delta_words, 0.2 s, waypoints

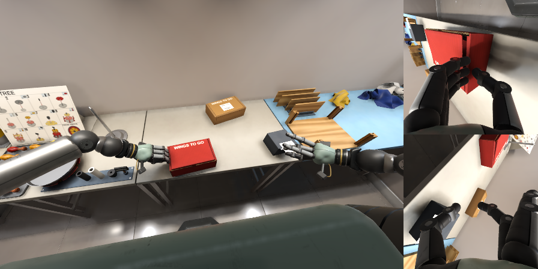R 382 510 310, -72 51 47, -57 -82 2, 33, tips 0 -29 145, 23 98 133, 0 21 146, -23 103 129. L -177 584 313, 69 71 16, -69 71 -16, 4, tips 0 12 145, 23 -10 146, 0 -10 146, -23 -10 146. Base. Head -9 52. Camera 667, 0 78 62, 100 0 0

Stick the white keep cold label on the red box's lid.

R right 63 down 4 near 4 tipnear 4 cw 11 tipleft 8 close 8t500506499i500503497m500495499r500498502 L down 5 tipleft 1 close 2t500500500i500505498m500502500r500500500 B500500500 E501500
